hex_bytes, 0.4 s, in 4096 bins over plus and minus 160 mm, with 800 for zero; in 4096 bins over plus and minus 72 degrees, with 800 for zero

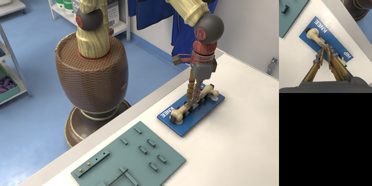R 199 651 615, 0 100 -1, -2 1 100, 13. Base. Camera 730, 0 72 70, 100 0 0

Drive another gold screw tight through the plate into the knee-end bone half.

8208428057F9808252E66800800800
